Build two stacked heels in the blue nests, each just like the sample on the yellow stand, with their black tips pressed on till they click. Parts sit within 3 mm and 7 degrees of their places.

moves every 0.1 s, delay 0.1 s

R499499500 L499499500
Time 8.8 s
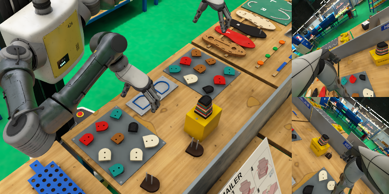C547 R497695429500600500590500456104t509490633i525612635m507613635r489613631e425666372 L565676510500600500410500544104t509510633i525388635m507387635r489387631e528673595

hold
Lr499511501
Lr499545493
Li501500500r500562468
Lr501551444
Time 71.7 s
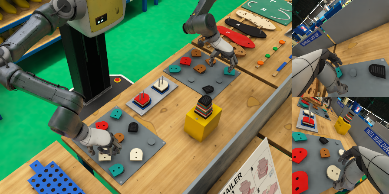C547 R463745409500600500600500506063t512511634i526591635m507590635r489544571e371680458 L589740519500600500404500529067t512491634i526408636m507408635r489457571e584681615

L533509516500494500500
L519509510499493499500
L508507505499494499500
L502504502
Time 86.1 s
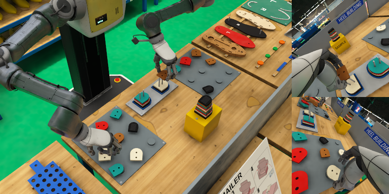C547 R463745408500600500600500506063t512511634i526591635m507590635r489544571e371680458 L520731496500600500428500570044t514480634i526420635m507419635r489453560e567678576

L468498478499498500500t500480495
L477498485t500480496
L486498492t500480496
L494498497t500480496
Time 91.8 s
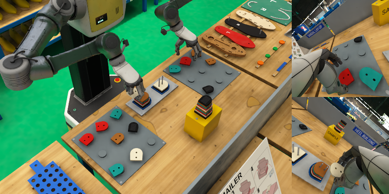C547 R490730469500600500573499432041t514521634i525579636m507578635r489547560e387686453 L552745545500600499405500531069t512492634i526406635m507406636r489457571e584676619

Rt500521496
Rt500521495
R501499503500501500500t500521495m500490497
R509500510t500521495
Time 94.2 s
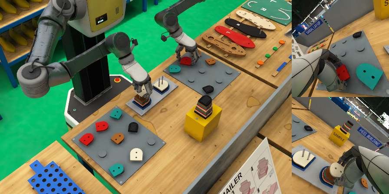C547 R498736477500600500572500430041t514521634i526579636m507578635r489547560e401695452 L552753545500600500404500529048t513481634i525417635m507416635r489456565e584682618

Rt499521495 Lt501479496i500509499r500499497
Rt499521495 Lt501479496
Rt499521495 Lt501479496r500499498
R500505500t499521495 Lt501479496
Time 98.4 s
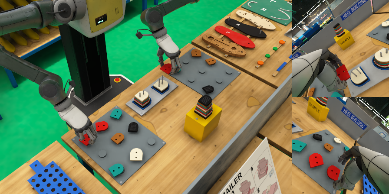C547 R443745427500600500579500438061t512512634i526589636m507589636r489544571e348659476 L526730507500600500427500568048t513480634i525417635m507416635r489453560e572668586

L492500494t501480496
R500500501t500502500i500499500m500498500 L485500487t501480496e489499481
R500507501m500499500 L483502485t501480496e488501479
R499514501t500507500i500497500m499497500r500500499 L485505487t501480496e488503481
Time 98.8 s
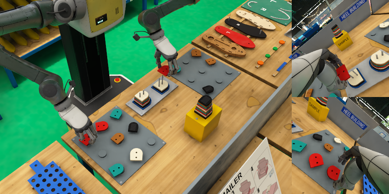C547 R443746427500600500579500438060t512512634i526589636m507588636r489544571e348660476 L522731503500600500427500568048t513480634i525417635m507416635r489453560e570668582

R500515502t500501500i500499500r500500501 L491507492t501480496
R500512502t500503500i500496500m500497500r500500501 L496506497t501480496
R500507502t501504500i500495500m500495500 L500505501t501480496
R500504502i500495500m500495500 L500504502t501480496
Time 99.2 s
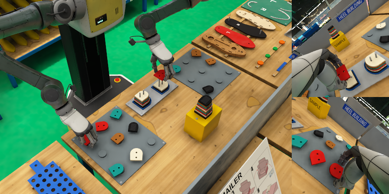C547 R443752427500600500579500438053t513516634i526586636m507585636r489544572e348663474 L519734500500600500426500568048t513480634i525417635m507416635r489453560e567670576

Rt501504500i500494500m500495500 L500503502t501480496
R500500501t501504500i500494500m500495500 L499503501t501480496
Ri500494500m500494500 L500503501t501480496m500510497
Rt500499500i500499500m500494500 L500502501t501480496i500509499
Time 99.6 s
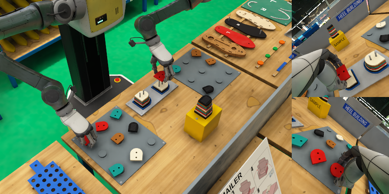C547 R443753427500600500579500438042t514520634i526579636m507579636r489544572e349664474 L519735500500600500427500568048t513480634i525417635m507416635r489453560e567671576

Rt500507499i499496499m500497499r500500499 Lt501479496
Rt501516497i499493498m500495497r500500497 Lt501479496
Rt502523496i499490498m500493497 Lt501480496
Rt502521496i499490498r500500497 Lt501480496
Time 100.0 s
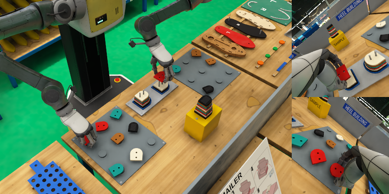C547 R443753427500600500579500438040t514521634i526578635m507577635r489544570e349664474 L519736500500600500426500568048t513480634i526417635m507416635r489453560e567672576

Rt502521496i499489498m500491498r500500497 L500501502t501480496
Rt501520495m499490497r500500497 L500511502t501480496
Rt501520495r500500497 L500521502t501480496
Rt501521495r500501497 L500527501t501480496
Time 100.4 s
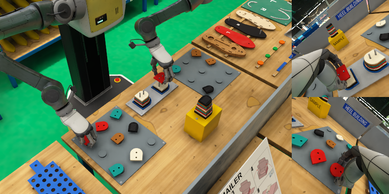C547 R443753427500600500579500438039t514522634i526578636m507577635r489544566e349664474 L519739500500600500426500568048t513480634i526417635m507416635r489453560e567673576

Rt501520496r500501497 L500526501t501485497i499507499m499507498
Rt501520496r500501497 L500518501t500495500i500502500m500503500
R499498502t501520495 L500508502t500501500i500499500m501500500
R499493502t501521495r500501498 Lm500499500
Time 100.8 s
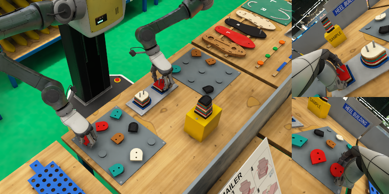C547 R443753427500600500579500438039t514522634i526578636m506577635r489545562e349664474 L519748500500600500426500568050t513482634i526416636m507415635r489453560e567681575

R501487503t501521495 Li500499500
R509479508t501520495r500501499 Lt500501500i500499500m500499500
R518475517500501500500t501520495 L500498501i500498500m500498500
R529477527500502500500t501520495 L500488501t499507500i500495500m500494500r500501502e501489500
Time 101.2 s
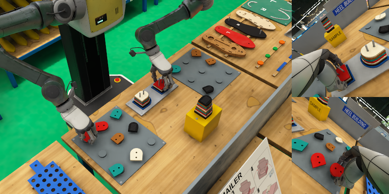C547 R445747429500600500579500438039t514522634i526578636m506577635r489546560e348662475 L519748500500600500426500568053t513483634i526414635m507414635r489453560e567681575

R537482534500502500500t501520496e514515485 L500476502500502500500t499508500i500493500m500492500r500503506e501481503
R541484537500502500500t501520496m500491497 L501464504500509500500m500495500r500503507e506474511
R542485539500502500500t501520496 L505460509500515500500m500499500r500502507e513473523
R542486540501502500500t501521495 L512468522500519500500r500501505e521480538
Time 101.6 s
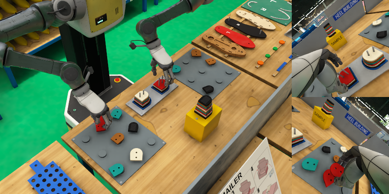C547 R460740442500600500577500436039t514521634i526577636m506577635r489546560e353666470 L519738501500600500432500574067t512490634i526408635m507406635r489456567e568674577

R543485539500502500500t501521496 L517481533500520501500e525487550
R543486539500502500500t501521496 L521497538500520501500r500500502
R541486538500502500500t501521496 L522508539500520500500
R536487533500503500500t501521495 L521516538500519500500
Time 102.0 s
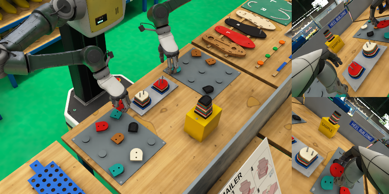C547 R478734458500600500575500433039t514521634i526577636m507577635r489546560e368679460 L526732514500600500456500590068t512491634i526407635m507407635r489457571e577668596

R530490528t501521495 L519520537500519501500
R520493519500501501500t501521495 L517522534500519501500
R512495512t501521495 L515521529500519500500e506508546
R505497506500500500500t501521495 L510518519501515500500e503503529
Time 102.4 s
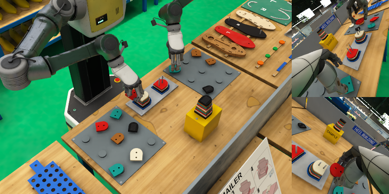C547 R489730468500600500573500431039t514522634i526577636m507577635r489546560e385686453 L534741528500600499482501598068t512491634i526407635m507407635r489457571e584674620

Rt501521495 L504512509500510500500e501502514
Rt501521495 L500507503500505501500e501502506
Rt501521495 Le500500501
Rt501521495 L500499501500500500500
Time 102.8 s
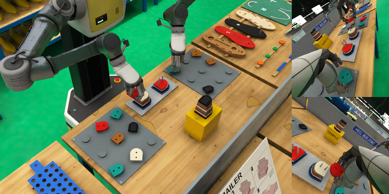C547 R490730469500600500573500431039t514522634i526578636m507577635r489546560e388687453 L536745531500600500495500600068t512491634i526407635m507407635r489457571e585675629

Rt501521495
Rt500521495
Rt500521495
Rt500521495
R499500500t500521495
Rt500521495
Rt500521495
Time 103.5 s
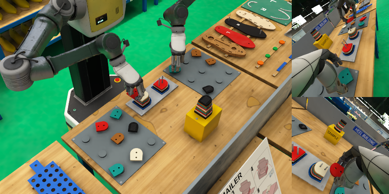C547 R490730469500600500573500431039t514522634i526578636m507577635r489546560e388687453 L536745531500600500495500600068t512491634i526407635m507407635r489457571e585675629

Rt500521495
Rt500521495
R504499506t500521495
R512499514500501500500t500521495
R518501519t500521495 L500504500t500497500i500503500m500504500
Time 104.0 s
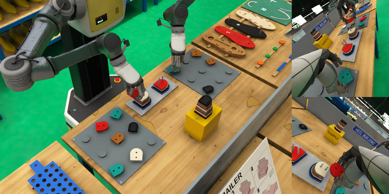C547 R491731470500600500573500431039t514522634i526578636m507577635r489546560e388687453 L536745531500600500495500600068t512491634i526407635m507407635r489457571e585675629

R519504519500501500500t500521495 L500512500t500498500i500501500m500501500
R513506515t500521495 L499516501t500491500i499504500m500504500r500500498
R507506509t500521495 L499515501t500499500i500502500m500502500r499500500
R501505504t500521495 L499510501t500497500i500505500m500505500r500500501
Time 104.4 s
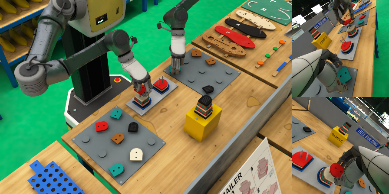C547 R497733476500600500572500430039t514522634i526578636m507577635r489546560e400692451 L536750531500600500495500600059t513486634i525410635m507410635r489457570e585678628

R500505502t500521495 L499507501t501496500i500505500m500505500r500500501
R500504501t500521495 L499503501500500500500t501496500i500505500m500505500
R500503501t500521495 Lt501496500i500505500m500505500
R499502500t500521495 Lt501496500i500505500m500505500
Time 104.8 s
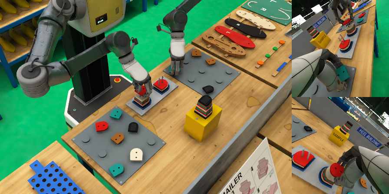C547 R498735477500600500572500430039t514522634i526578636m507577635r489546560e401694452 L536753531500600500495500600050t513483634i526416636m507416635r489457571e585681628

R499502501t500521495 Lt500501500i500505500m499500500
R499502501t500521496 Lt500496499i500502499m500502499
Rt500521496 L500499500t501487498i499504499m500505498r500500498
Rt500521495 Lt502479497i499507499m500509498r500500497
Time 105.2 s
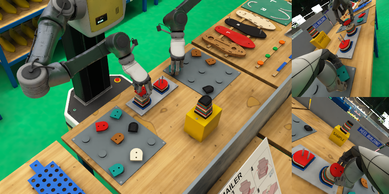C547 R498736477500600500572500430039t514521634i526577636m507577635r489546560e401695452 L536753531500600500495500600048t513483634i526419635m507418635r489457571e585681628

Rt500521495 Lt502479496i499509499m499510498r500500497
Rt500521495 Lt501479496i499511498m499511497r500500497
R499504500t500521495 Lt501480496r500500497
R499513500t500521495 Lt501480496r500500497
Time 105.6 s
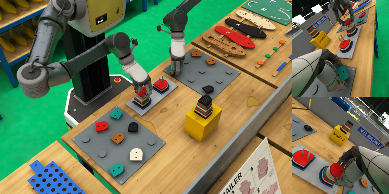C547 R498736477500600500572500430039t514522634i526578636m507577635r489546560e401695452 L536753531500600500495500600046t513481634i526419635m506418635r489457567e585681628

R499516501t500511498i499494499m500496499e499508501 L499496501t501480496r500499497
R500511501t500499500i500499500m500499500 L499491501t501480496r500499497
R500504501i500501500m500501500 L499485499t501480496m500511498r500499497
L498481497500499500500t501480496
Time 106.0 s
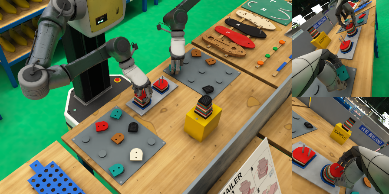C547 R498741477500600500572500430042t513519634i526578636m507578635r489546560e400697452 L536750531500600500495500600046t513481634i525419635m506418635r489456563e585680628

Rt500501500i500501500m500501500 L496481493500495500500t501480496r500499498
Rt500499500i500501500m500501500 L495482490500488500500t501479496
R499493500t500497500i500504500m500504500 L494484487500483500500t501479496r500498499
R499482500t499494500i500508500m500507500r500498504 L493485486500481500500t501479496
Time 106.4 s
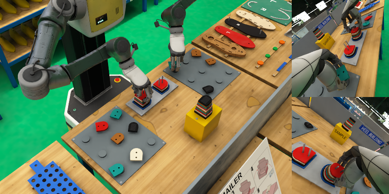C547 R498741477500600500572500430045t513519634i526580636m507579635r489546560e400698452 L535743528500600500484500599046t513481634i525419635m507418635r489455561e585676624

R492474496500497500500t499494500i500508500m500508500r500497507 L492486485500480499500t501479496e494494464
R481473490500493500500m500506500r500498507 L492486485500480499500t501479496
R470483483500490500500t500499500r500500506 L492486485500481499500t501479496
R464496478500489500500r500500504e441484512 L492487485500481500500t501479496
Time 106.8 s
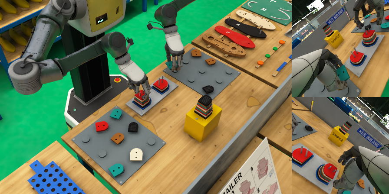C547 R493732474500600500576500435059t512513634i526588636m507588635r489543568e395690452 L532738521500600500457500590046t513481634i525419635m507418635r489453560e583674611

R463508476500488500500 L492488484500481500500t501479496
R464518478500488500500 L493488483500481499500t501479496
R467522480500489499500r500500501 L493489483500483499500t501479496m500511497
R471523482500489499500 L492490483500487499500t501479496e486492470
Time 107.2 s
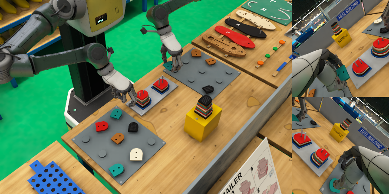C547 R478737464500600500586500449059t512513634i526588636m507589635r489543571e371683458 L529733514500600500434500575046t513481634i525419635m507418635r489453560e578672597

R478520487500489500500 L493493485500492500500t501479496e488494477
R488515494500490500500 L494495488t501479496e491497484
R496509499500493500500 L497497492t501479496e495499491
Lt501479496
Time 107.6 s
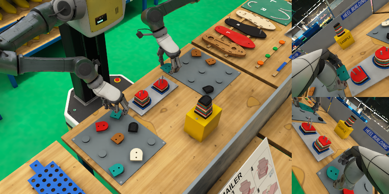C547 R470745459500600500593500462059t512513634i526588636m507589635r489543571e359678464 L526731508500600500427500568046t513481634i526419635m507418635r489453560e573669587

Lt500479496
L499499502t500479496
Lt500479496
Lt500479496
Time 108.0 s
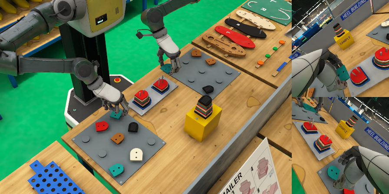C547 R470745459500600500593500463059t512513634i526588636m507589635r489543571e359678464 L526731507500600500427500568046t513481634i526419635m507418635r489453560e573669586

L499499500t500479496
R500499501 L493500494t500479496
R500500501t500502500i500499500m500498500 L486500487500499500500t500479496m499511497
R500507501t500501500i500500499m500499500 L483502484t500479496
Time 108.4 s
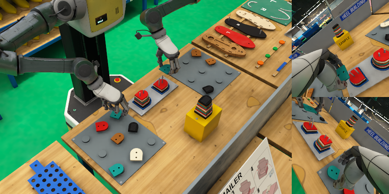C547 R470745459500600500593500463059t512513634i526588636m507589635r489543571e359678464 L524731505500600500427500568046t513481634i526419635m507418635r489453560e572669584

R500515501t500507499i499497499m500497499r500500499 L485505486t500479496
R500516501t500501500i500499500m500499500r499500500 L491507491t500479496
R501512502t500502500i500498500m500498500r499500500 L496506497t500479496
R500507502t500507500i500495500m500495500r500500499 L499504501t500479496
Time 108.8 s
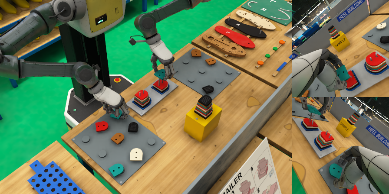C547 R470751459500600501593500463054t513516634i526587635m507586635r489543571e360681464 L519733500500600500426500567046t513481634i526419635m507418635r489453560e567671577

R500504502t500503500i500497500m500497500r501500500 L499504502t500479496
Rt501504500i500495500m500496500 L499504501t500479496
Rt500503500i500496500m500495500 L500503501t500479496
Ri500496500 L500502501t500479496
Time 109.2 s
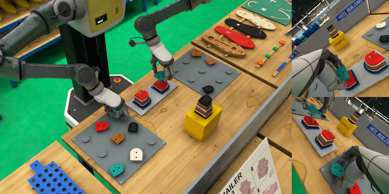C547 R470753459500600500593500463044t514521634i526581635m507581635r489543571e360683464 L519735500500600500426500568046t513481634i526419635m507418635r489453560e567673576

Rt501503500i500496500m500495500 L500502502t500479496
Rt500502500i500499500m500499500 Lt500479496
Rt501510498i499497499m500496499r500500498 Lt500479496
Rt501518496i499493499m500493498r500500497 L500499501t500479496
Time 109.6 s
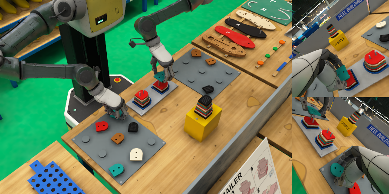C547 R471753459500600500593500463040t514522634i526579635m507578635r489543571e360683464 L519736500500600500426500568046t513481634i526419635m507418635r489453560e567673576

Rt502520495i499491498m500492497r500500497 Lt500479496
Rt501520496i499490499m500490497r500500497 L500501501t500479496
Rt501519496i499489498r500500497 L500509501t500479496e500504499
Rt501519496r500500497 L500518502t500479496e499510498
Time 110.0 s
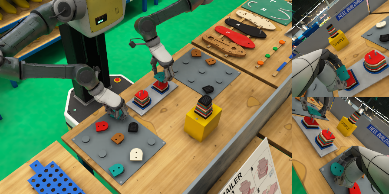C547 R470753459500600500593500463037t514524634i525579635m507578635r489543567e360683464 L519737500500600500426500568046t513481634i526419635m507418635r489453560e567674576

Rt501519495m499490497r500501497 L500522502t500479496e498513497
Rt501519495i499490498r500501497 L500522501t500484497i500507499m500508498e500516498
Rt501519495r500501497 L500515501t500495500i500502500m500503500
Rt501519495 L500508502t500501500i500499500m500499500
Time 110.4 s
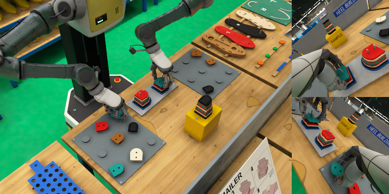C547 R471753459500600500593500463037t514524634i525578635m507578635r489544563e360683464 L519746500500600500426500568046t513481634i526419635m507418635r489453560e567678575

Rt501520495r500501498
Rt501519495 Li500499500m500499500
Rt501519495r499502499 Lt500501500i500499500m500499500
R500498501t501519495 L500498501i500498500m500498500
R500493501t501519495 L500488501t499505500i500495500m500495500r500501502
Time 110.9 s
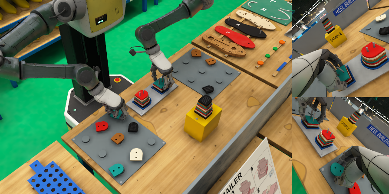C547 R470753459500600500593500463037t514524634i525578635m507578635r489546560e360683464 L519747500500600500426500568050t513483634i526417635m507416636r489453560e567680575

R500487502t501519496 L500475502500499500500t499507500i500492500m500492500r500502505
R503481504t501519496 L504464508500495500500m500494500r500501506
R507477505499502500500t501519496 L511461515500490500500r500501506e504474509
R512477507499507500500t501520495 L521472527500488500500r500501505e510479519
